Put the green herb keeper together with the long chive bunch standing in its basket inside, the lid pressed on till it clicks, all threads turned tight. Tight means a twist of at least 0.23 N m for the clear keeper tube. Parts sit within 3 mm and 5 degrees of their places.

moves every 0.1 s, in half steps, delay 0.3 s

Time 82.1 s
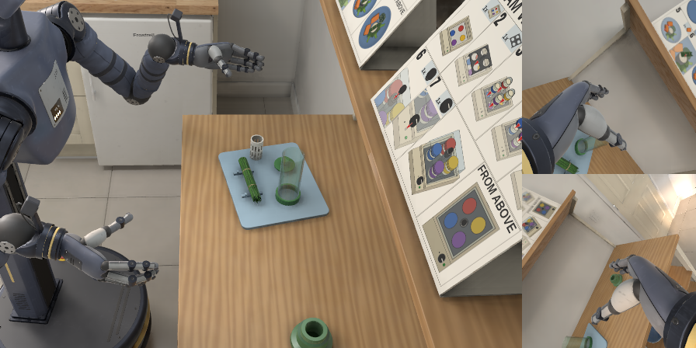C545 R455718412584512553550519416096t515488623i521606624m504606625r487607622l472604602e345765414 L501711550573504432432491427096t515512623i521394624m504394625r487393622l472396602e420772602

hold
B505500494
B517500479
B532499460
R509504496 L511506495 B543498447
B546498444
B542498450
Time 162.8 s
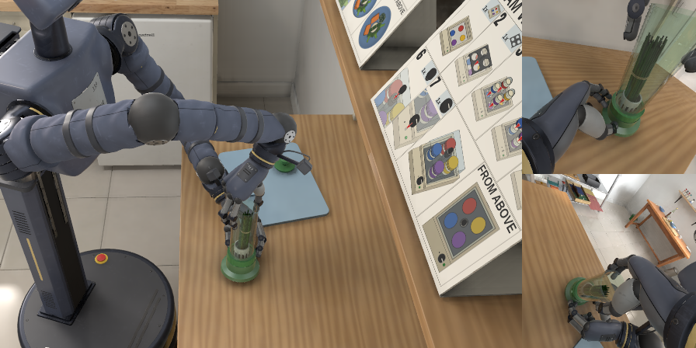C545 R504752461500600499425499433060t515507625i525583625m506582625r490543556l478542551e461671446 L505789465493558419400500508042t513477623i523411626m506426624r490459563l479460557e454777580

Rr500499507 Lt501497500i500502500m500503500
R500500500500486500500t500502500i499498500m500499500r500499505l500499504e500502493
R500500500500456500500i499497500r500499503e499506474 Lt501496500
R500500500500430500500i500496500r500500502l501499503 Li500502499m500504499
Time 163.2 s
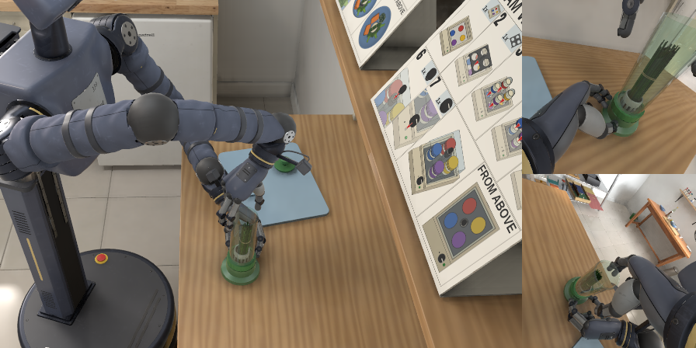C545 R504752462500600500425500434075t515503625i523595625m506590625r490541561l478540555e461671446 L505789464493558419400500508039t514475623i523413626m506427625r490459563l479460557e454777579

R500500500500420500500i500495500e487484475 Lt501496499m500504499
R500502500500418500500i501494501e485490462 Lt501496499i500503500m500505499
R501502502500418500500i501494501e486506446 Lm500503500
R503502500500420500500i502494501e484508440 Lt500499500
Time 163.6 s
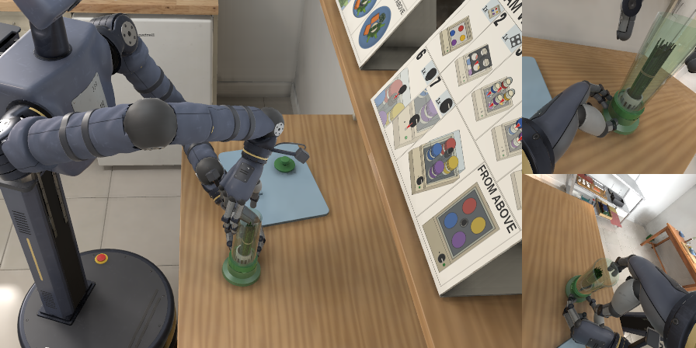C545 R504752461500600500454500411073t515504624i522595625m506590625r490540566l479539559e460671442 L505789464493557418400500508033t515471624i523415625m506429625r490459563l479460557e454777579

R500504500500446500500i502494500
R500504500i502495500 Lt500499500i500504500m500501500
Li500504500
R501500502500500500500 L501500502500500500500
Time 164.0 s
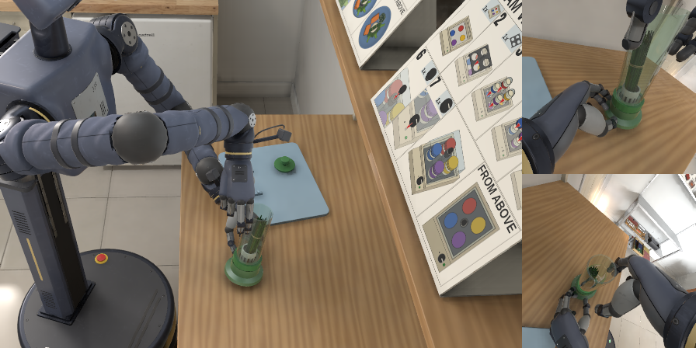C545 R504752461500600499511499401071t515504624i523591625m506589625r490541566l479538559e457670432 L505789464494557418400500508029t515468623i523414625m506433624r490459563l479460557e454777579

Ri501497501 Li500505500
Lm500501500
Lt500499500
Ri500498500
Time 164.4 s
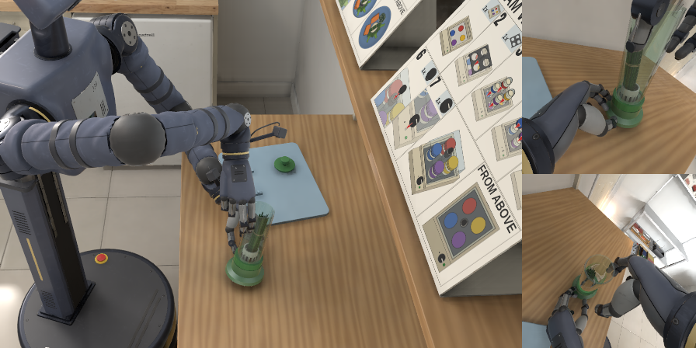C545 R504751462500600499515499401070t515504624i524589625m506589625r490541566l479538559e456670430 L505789465494557418400500507027t516467623i523416625m506434624r490459563l479460557e454777579

hold
Li500504500m500501500
hold
Lt500499500
Li500505500
Ri500498500
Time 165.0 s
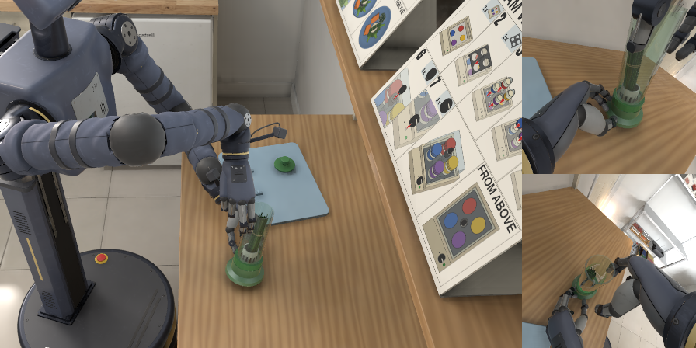C545 R504751461500600499515499401070t515504624i524589625m506589625r490541566l479538559e456670430 L505789464494558418400500508025t516466623i523416625m506435624r490459563l479460557e454777579

hold
Ri501499501
hold
hold
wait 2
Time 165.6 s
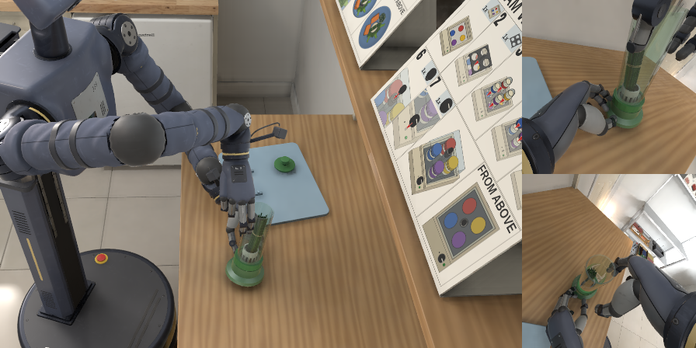C545 R504752461500600499515499401071t515504624i524591626m506589625r490541566l479538559e456670430 L505789464494558418400500507024t516465623i523417626m506436624r490459563l479460557e454777579

Ri500496500 Lm500501500
hold
hold
Lt500499500
